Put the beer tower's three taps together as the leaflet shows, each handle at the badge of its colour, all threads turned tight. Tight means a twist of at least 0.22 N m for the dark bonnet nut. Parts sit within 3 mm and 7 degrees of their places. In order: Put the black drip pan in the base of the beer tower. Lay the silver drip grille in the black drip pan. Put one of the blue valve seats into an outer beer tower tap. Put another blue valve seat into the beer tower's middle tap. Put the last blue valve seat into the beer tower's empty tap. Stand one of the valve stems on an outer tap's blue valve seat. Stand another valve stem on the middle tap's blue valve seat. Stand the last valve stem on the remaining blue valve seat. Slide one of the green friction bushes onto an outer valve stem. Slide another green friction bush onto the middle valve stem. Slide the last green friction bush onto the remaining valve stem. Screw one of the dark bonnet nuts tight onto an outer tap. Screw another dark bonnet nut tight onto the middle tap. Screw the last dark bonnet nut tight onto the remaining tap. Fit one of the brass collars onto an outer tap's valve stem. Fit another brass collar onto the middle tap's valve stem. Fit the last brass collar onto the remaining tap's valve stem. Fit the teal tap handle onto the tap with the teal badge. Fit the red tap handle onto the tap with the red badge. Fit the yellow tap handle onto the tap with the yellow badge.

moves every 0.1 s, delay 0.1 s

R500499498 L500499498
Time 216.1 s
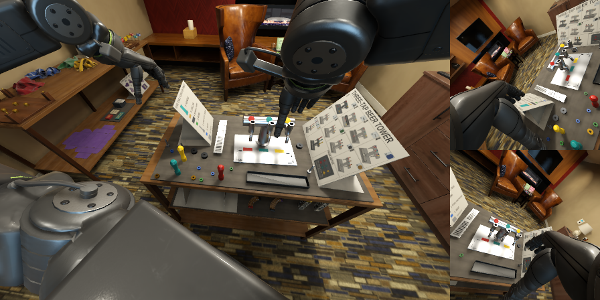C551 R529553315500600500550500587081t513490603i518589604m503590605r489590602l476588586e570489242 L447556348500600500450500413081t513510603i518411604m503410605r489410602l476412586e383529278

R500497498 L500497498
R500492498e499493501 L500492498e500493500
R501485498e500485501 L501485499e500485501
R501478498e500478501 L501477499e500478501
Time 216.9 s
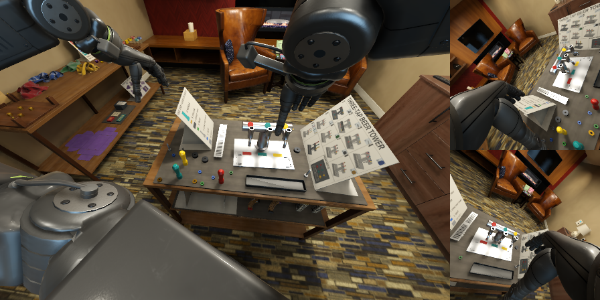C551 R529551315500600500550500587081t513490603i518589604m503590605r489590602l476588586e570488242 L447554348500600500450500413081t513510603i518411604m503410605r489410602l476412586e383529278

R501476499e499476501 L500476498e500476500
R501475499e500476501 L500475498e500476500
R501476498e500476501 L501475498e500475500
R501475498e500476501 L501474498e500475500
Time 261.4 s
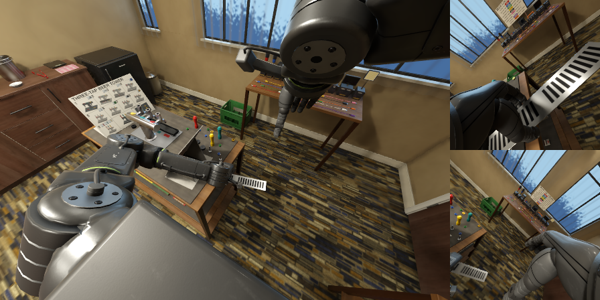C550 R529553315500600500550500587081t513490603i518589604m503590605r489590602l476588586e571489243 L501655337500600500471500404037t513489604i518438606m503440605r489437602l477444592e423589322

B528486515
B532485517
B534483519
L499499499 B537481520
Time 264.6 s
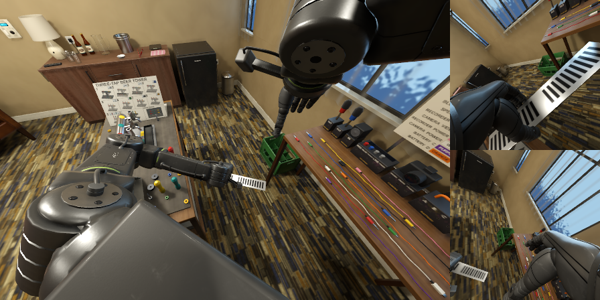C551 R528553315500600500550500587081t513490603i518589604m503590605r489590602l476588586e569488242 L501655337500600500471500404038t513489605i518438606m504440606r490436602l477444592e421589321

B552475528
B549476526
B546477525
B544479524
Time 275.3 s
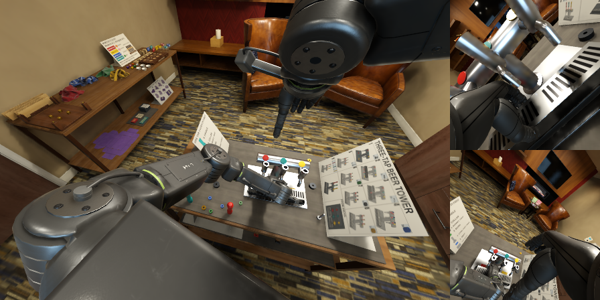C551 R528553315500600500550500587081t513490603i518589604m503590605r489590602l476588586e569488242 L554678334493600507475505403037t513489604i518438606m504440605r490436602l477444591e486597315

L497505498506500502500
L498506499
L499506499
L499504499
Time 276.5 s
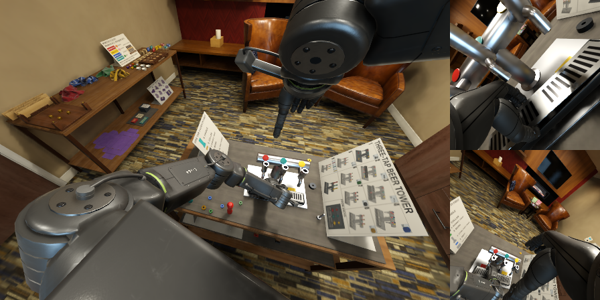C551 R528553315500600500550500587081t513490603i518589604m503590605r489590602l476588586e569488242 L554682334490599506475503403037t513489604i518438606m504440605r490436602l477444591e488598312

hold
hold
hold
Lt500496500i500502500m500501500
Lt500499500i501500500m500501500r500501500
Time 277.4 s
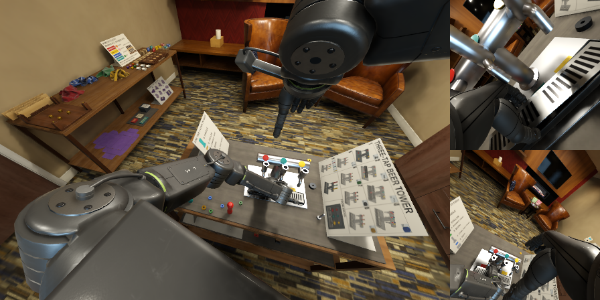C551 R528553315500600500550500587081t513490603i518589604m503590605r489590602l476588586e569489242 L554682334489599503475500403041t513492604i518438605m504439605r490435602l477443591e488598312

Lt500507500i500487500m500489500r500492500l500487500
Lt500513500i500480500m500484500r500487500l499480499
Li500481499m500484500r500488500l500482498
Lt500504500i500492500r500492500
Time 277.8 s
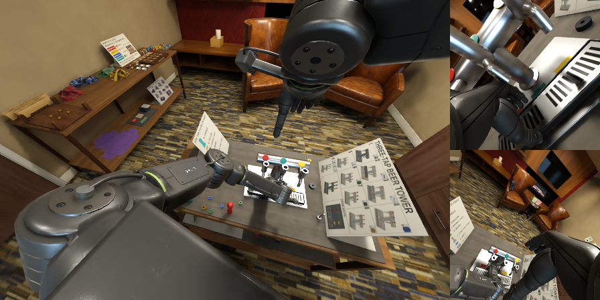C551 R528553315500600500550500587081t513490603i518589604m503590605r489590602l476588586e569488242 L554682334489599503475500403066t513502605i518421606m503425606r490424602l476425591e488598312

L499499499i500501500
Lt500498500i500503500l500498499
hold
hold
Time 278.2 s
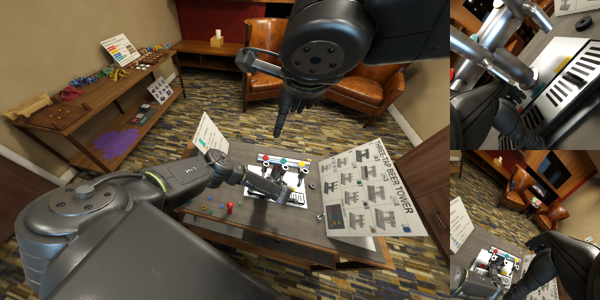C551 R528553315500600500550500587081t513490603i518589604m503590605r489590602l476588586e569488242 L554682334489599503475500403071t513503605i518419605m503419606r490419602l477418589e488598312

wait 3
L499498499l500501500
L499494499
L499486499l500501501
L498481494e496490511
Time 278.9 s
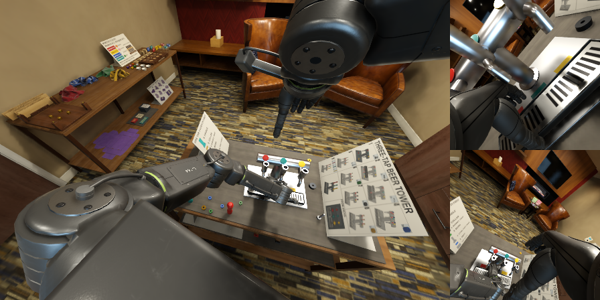C551 R528553315500600500550500587081t513490603i518589604m503590605r489590602l476588586e569488242 L554681334489599503475500403071t513503604i518419605m503419606r490419602l477419589e487597314

L496482485e495491511
L493488473l500499500
L490496461
L489502458
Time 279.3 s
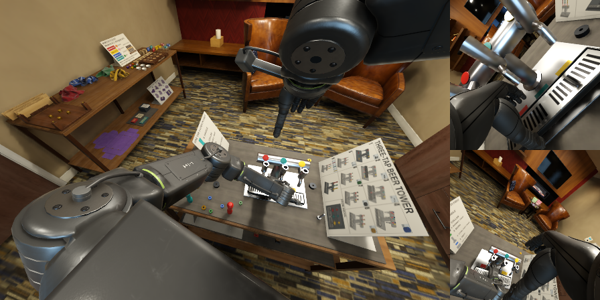C551 R528553315500600500550500587081t513490603i518589604m503590605r489590602l476588586e569488242 L553675328489599503475501403071t513503604i518419605m503419606r490419602l477419589e485596316

L490505463e502505495
L494505475e505500497
L497502488e505498499
Le502499499
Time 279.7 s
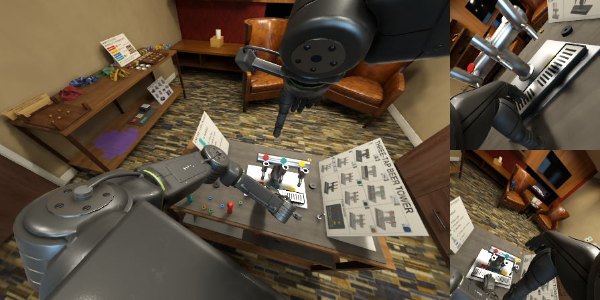C551 R528553315500600500550500587081t513490603i518589604m503590605r489590602l476588586e569488242 L549677317489599503475501403071t513503604i518419605m503419606r490419602l477419589e486597315

hold
hold
hold
Lm500501500
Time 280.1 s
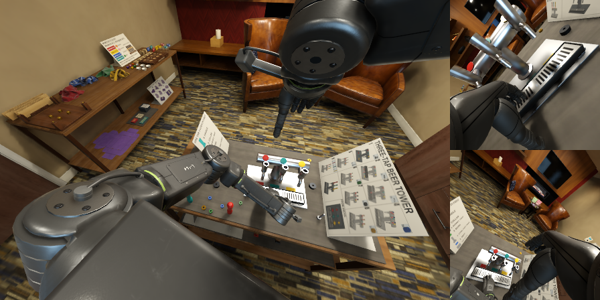C551 R528553315500600500550500587081t513490603i518589604m503590605r489590602l476588586e569488242 L549677316489599503475500403071t513503604i518419605m503419606r490419602l477419589e486597315

Lt500502500i499497500m500514497r500506500l500501500
Lt500505500i497495500m500534484r500526494l502516503
Lt500506499i496493499m501539469r501543475l505539494
Lt500505499i496495499m502527462r502538458l505544471
Ll502527459
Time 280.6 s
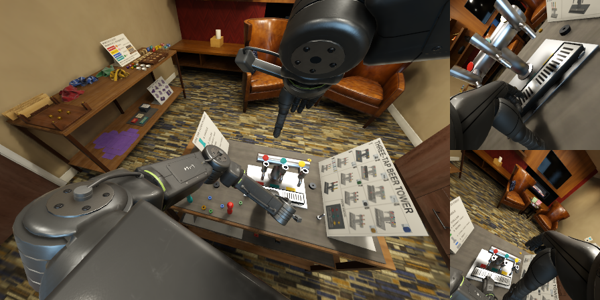C551 R528553315500600500550500587081t513490603i518589604m503590605r489590602l476588586e569488242 L549677316489599503475500403060t513508604i514412604m504457582r490456587l481451591e486597315

Ll499506469
Lt500501500l499498488
Lr500500495l501500495
L495504497500501500500t500495501i500506501l501500497
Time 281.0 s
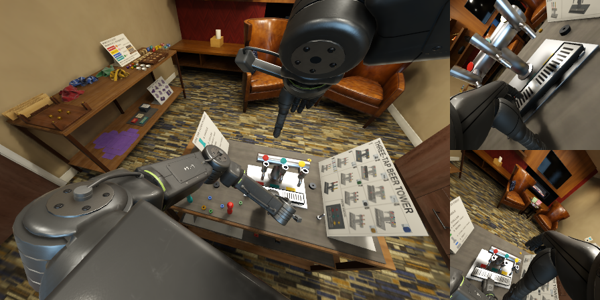C551 R528553315500600500550500587081t513490603i518589604m503590605r489590602l476588586e569488242 L549677316489599503475500403060t512511603i513412604m505463563r491467560l481467553e486597315

L488511495500503499500t500489501i500511501
L477511499500506499500t500488501i500512501
L464503509500509499500t500488500i500508499e467493521
L454489520499512498500t500488500i500508499e453480533
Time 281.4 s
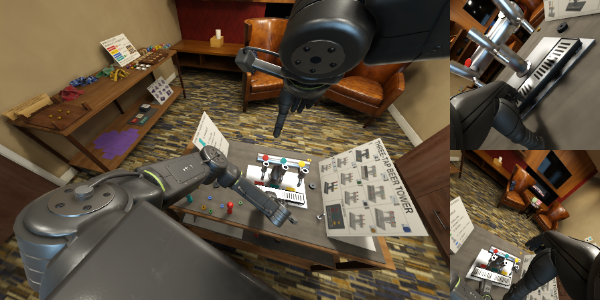C551 R528553315500600500550500587081t513490603i518589604m503590605r489590602l476588586e569488242 L544680316490599504471500404042t513499605i513425606m505463563r491467556l482467550e479597318

L447476530499516497500t500488500i500510500e440467539
L444468533498519497500t500496500i500503500m500500499e431459537
L442464532498521497500t500493499i500506499m500500497r500500498l500500498e426454530
L441467525498521498500t500499500i500503500m500501500r500499500l501500500e424454520
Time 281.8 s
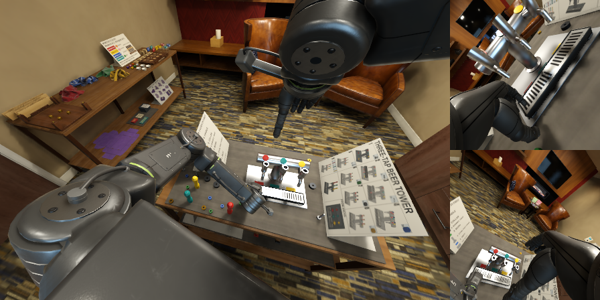C551 R528553315500600500550500587081t513490603i518589604m503590605r489590602l476588586e569489242 L526672326494600504452501412028t513488605i513433606m505463562r491467556l482467550e456584331

L440473516497520498500t500501500i500501500m500500501e422466505
L443486501497518498500t500497500i500505500m500500501r500499500e426480493
L449502486498516498500t500499500i500501500e438495485
L458518471498515498500t500496500i500504500e453510480
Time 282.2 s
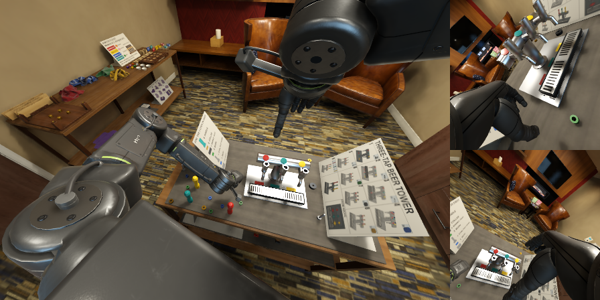C551 R529553315500600500550500587081t513490603i518589604m503590605r489590602l476588586e569488242 L506664331498600502432500427022t513486604i513438605m505463562r492466555l483467550e430575331

L467530460498515499500t500500501i500498500
L478535461498512499500t500501500
L488534473t500501500
L495525487500503500500
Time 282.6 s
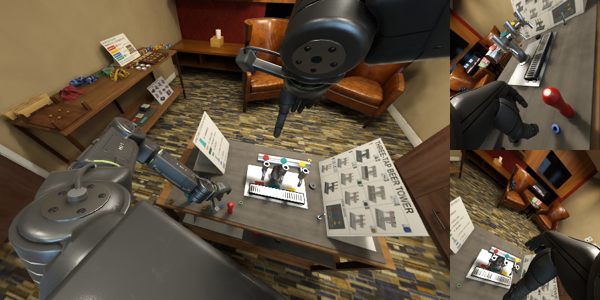C551 R529553315500600500550500587081t513490603i518589604m503590605r489590602l476588586e570489242 L495675319500600500421500439022t513485605i513437605m505463562r492466555l483467550e423583325

L499513495500501500500
L500504498
hold
hold
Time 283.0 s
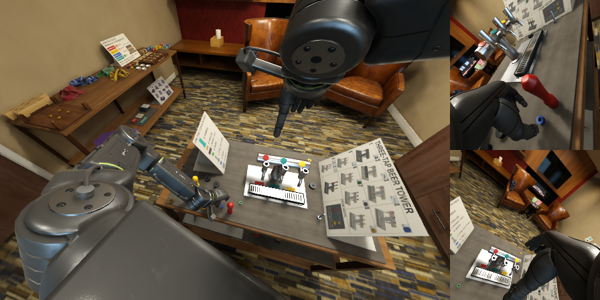C551 R529553315500600500550500587081t513490603i518589604m503590605r489590602l476588586e569489242 L494680317500600500420500440023t513485605i513436605m505463562r492466555l483467550e423585324

hold
hold
L501499499
hold
L501499499
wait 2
L501508499
L501516499
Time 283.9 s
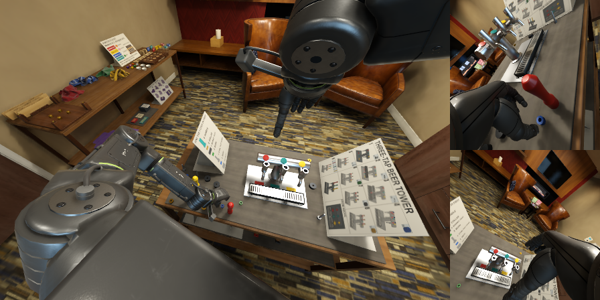C551 R529553315500600500550500587081t513490603i518589604m503590605r489590602l476588586e570489242 L494680317500600500420500440023t513485605i513436605m505463562r492466555l483467550e423586324

L501520498
L501519498
L500516498e508509498
L500512499
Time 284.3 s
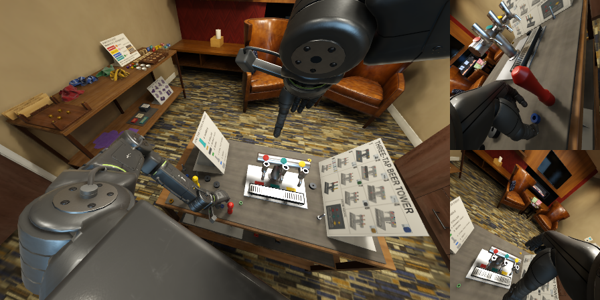C551 R529553315500600500550500587081t513490603i518589604m503590605r489590602l476588586e569488242 L494687317500600500420500440023t513485605i513436605m505463562r492466555l483467550e426590323

L500507499
L500503498
hold
hold
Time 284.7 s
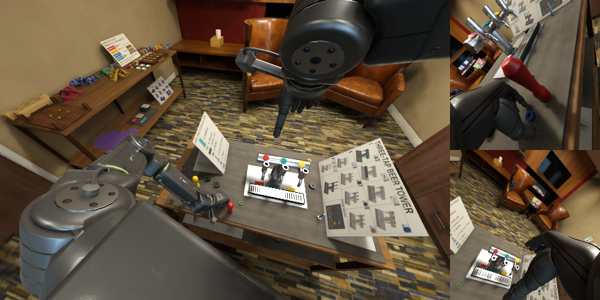C551 R529553315500600500550500587081t513490603i518589604m503590605r489590602l476588586e569489242 L494690317500600500420500440023t513485605i513436605m505463562r492466555l483467550e427591322

hold
Lt500494500i500505500
hold
Li500505500
Lt500495500i500505500
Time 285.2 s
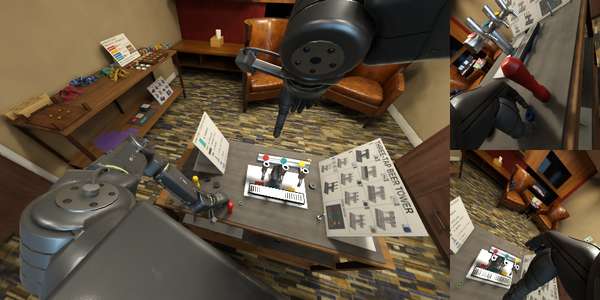C551 R529553315500600500550500587081t513490603i518589604m503590605r489590602l476588586e569489242 L494690317500600500420500440015t513480605i513441605m505463562r492466555l483467550e427591322

Lt500496500i500505500
Lt500496500i500505500
Lt500496500i500505500
Lt500495500i500505500
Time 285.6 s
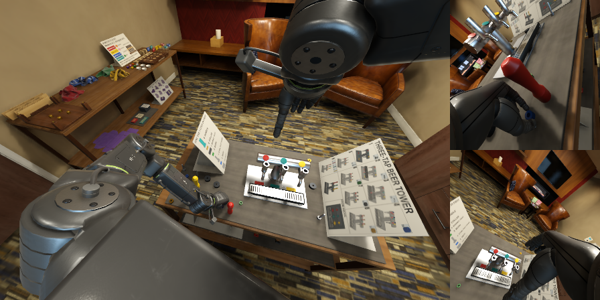C551 R529553315500600500550500587081t513490603i518589604m503590605r489590602l476588586e569489242 L494690317500600500420500440008t513475605i513447605m505463562r492466555l483467550e427591322

Lt500495500i501505500
Lt500497499i500503499
Lt500493497i501508497m500500499r500500499l500500499
Lt501488495i502512495m500500497r500500497l500500498
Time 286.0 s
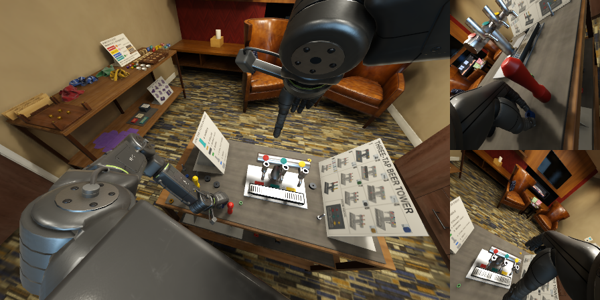C551 R529553315500600500550500587081t513490603i518589604m503590605r489590602l476588586e569489242 L494690317500600500420500440005t513474605i513449605m505463562r492466555l483467550e427591322

L501492500t501486495i502513495
L502479501500499500500i502512496m500500497l500500498
L506462506501498499500m500500497r500500498l500500498
L512447511501496499500t502487496r500500498e492470512
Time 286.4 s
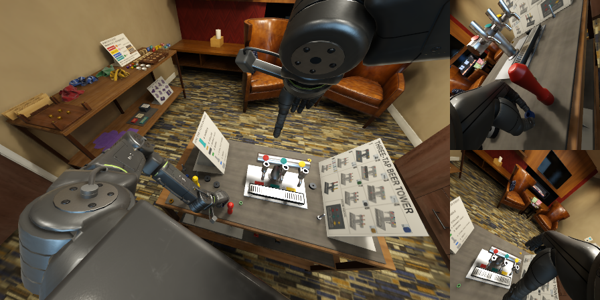C551 R529553315500600500550500587081t513490603i518589604m503590605r489590602l476588586e569489242 L495683318500600500421501439004t512473604i513449605m505463558r492466552l482467547e425588323

L521438516502495499500m500500497r500500498l501500498e498467515
L529435520502494499500e505468516
L537438522502493498500m500500498r500500498l500499498e514471517
L544441523501492499500m500500498r500500498
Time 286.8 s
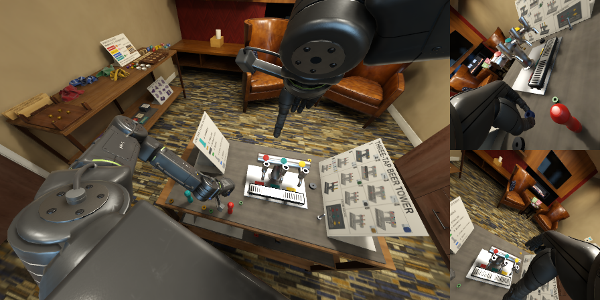C551 R529553315500600500550500587081t513490603i518589604m503590605r489590602l476588586e570489242 L504661325502600503425504433004t513473604i513449605m505463555r492466550l482467545e426576329

L550446523500492499500
L555451524499492500500
L558457526499492501500m500499498r500499499l500499499e550478516
L561461528499493502500
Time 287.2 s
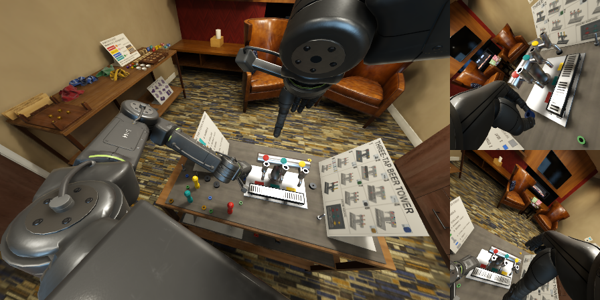C551 R529553315500600500550500587081t513490603i518589604m503590605r489590602l476588586e569488242 L523643334502600502433503426004t513473604i513449605m505463554r492466548l482466544e440568335

L559468529499494502500
L553477530499495501500
L539490525499496500500r500499499
L522505517e523501499
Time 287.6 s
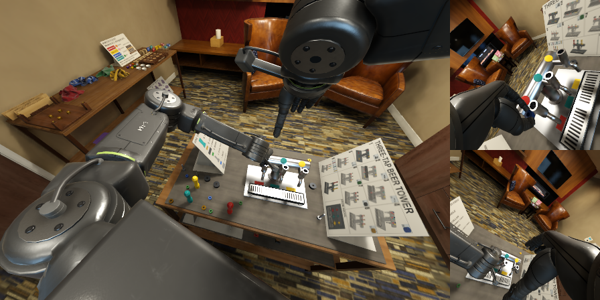C551 R528553315500600500550500587081t513490603i518589604m503590605r489590602l476588586e569488242 L542634345500600500438500422004t513473604i513449605m505462552r492465548l482465543e456564337

L509512508e514506498
hold
L499504500
hold
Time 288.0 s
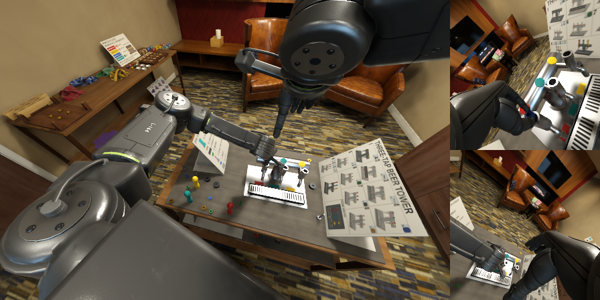C551 R528553315500600500550500587081t513490603i518589604m503590605r489590602l476588586e569488242 L544638347500600500438500421004t513473604i513449605m505462552r492464547l482465543e460565336

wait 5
L499499498
hold
hold
hold
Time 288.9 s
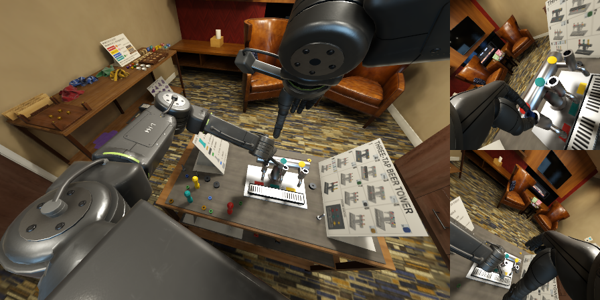C551 R528553315500600500550500587081t513490603i518589604m503590605r489590602l476588586e569488242 L544638347500600500438500421004t513473604i513449605m505462552r492464547l482465543e459566336

L499502500496500495500
L499504501492500490500
L498505501490500488500
L497504501491500489500
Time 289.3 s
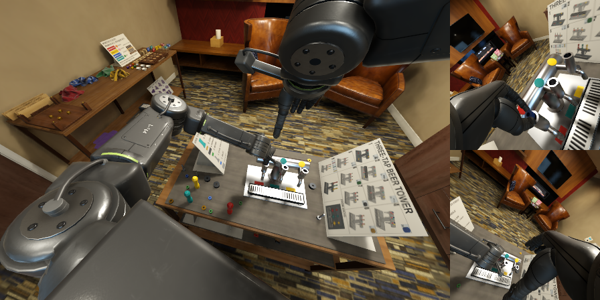C551 R528553315500600500550500587081t513490603i518589604m503590605r489590602l476588586e569488242 L544639348509599492438500421004t513473604i513449605m505462552r492464547l482465543e455568336

L498503500494500492500
L499502499
L499502499
L499502499501500501500
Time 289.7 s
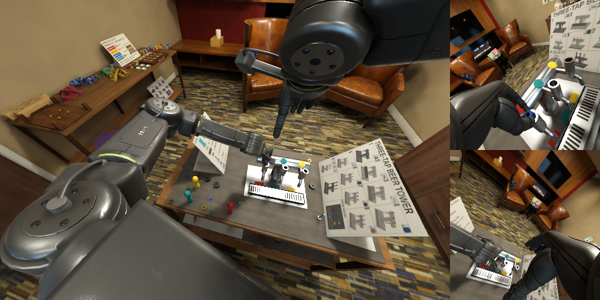C551 R528553315500600500550500587081t513490603i518589604m503590605r489590602l476588586e569488242 L544640348516598487438500421004t513473604i513449605m505462552r492464547l482465543e452570336

L500501498504500505500
L502500497507500509500
L503500496509500512500
L503500496510500512500e525492501
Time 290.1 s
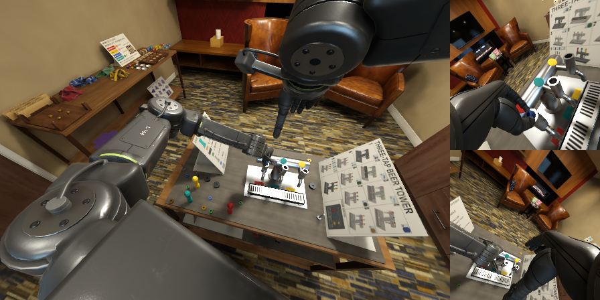C551 R528553315500600500550500587081t513490603i518589604m503590605r489590602l476588586e569488242 L544641348507600494438500421004t513472604i513449605m505462552r492464547l482465543e456569336

L503500497507500509500t503488496e519495500
hold
hold
hold
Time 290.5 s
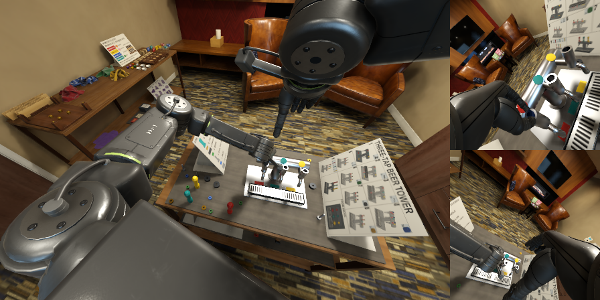C551 R528553315500600500550500587081t513490603i518589604m503590605r489590602l476588586e569488242 L544641348500600500438500421005t514473604i513449605m505462552r492464547l482465543e460567336

hold
Lt500491498i501510497
L500500498t500497499i500503499
Lt500501500i500499500
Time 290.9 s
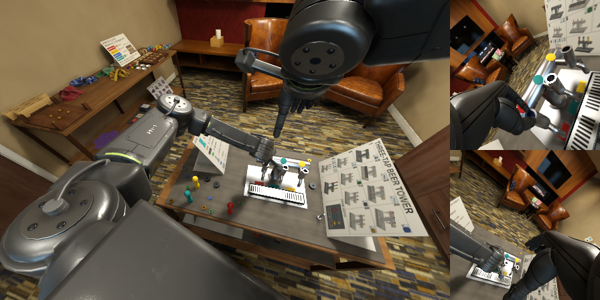C551 R528553315500600500550500587081t513490603i518589604m503590605r489590602l476588586e569488242 L544641348500600500438500421005t514473604i513449605m505462552r492464547l482465543e460567336

Lt500501500i500498500
Lt500501500i500498500
Lt500502500i500497500
Lt500506500i500493500m500500501r500501501l500501501
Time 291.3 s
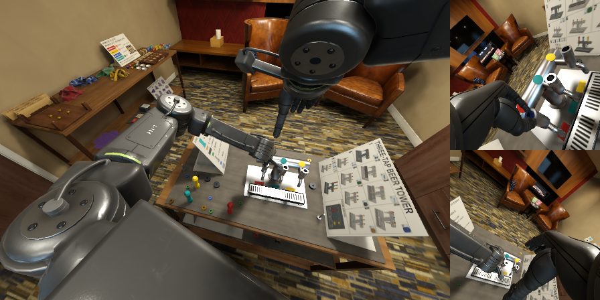C551 R528553315500600500550500587081t513490603i518589604m503590605r489590602l476588586e569488242 L544641347500600500438500421008t514476604i513447605m505462552r492464547l482465543e460567336

Lt500510500i500487500m500500502r500502503l500501503
Lt499508500i500488500m500502506r500501505
Li500495500m500501507l501502503
Lm500501506r500500502l501502503
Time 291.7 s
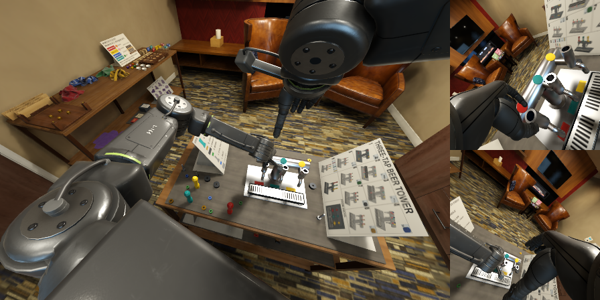C551 R528553315500600500550500587081t513490603i518589604m503590605r489590602l476588586e569488242 L544641347500600500438500421023t514484604i513435605m505464558r492466552l482466546e460567336

Lm500500504r500500502
L500497499t499500500
L498490499r500500502l500500501
L495482497m500500501
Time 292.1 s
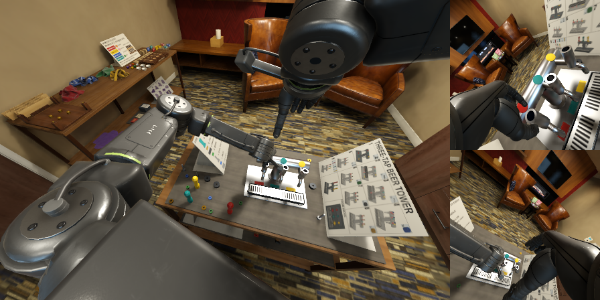C551 R528553315500600500550500587081t513490603i518589604m503590605r489590602l476588586e569488242 L544640347500600500438500421023t513485604i513436605m505464562r492466554l482468549e460567336

L481483493500498500500r500500502
L465490488500497500500l500499501e470492502
L449501484500496500500e458496500
L440509481500495500500
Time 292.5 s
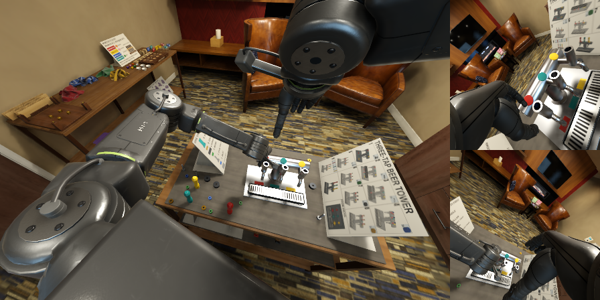C551 R528553315500600500550500587081t513490603i518589604m503590605r489590602l476588586e569488242 L533635344500600501441500419022t513485604i513436605m505464562r492466555l482467550e449564337

L436516479500494501500
L436521478500493501500
L437525479499493501500
L438529479499493500500e453510482
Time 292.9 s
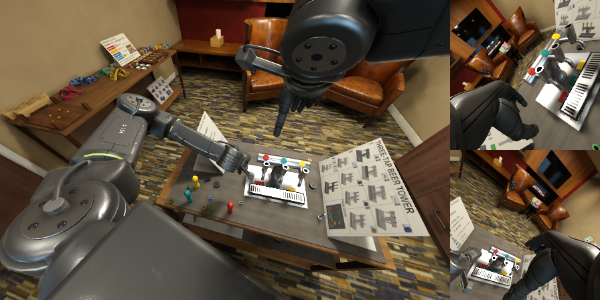C551 R529552315500600500550500587081t513490603i518589604m503590605r489590602l476588586e569488242 L511642338500600501448500415022t513485604i513436605m505464562r492466556l482467550e431567333

L440532480500493500500
L443536480500493500500
L447541481500493501500
L451546483500494501500
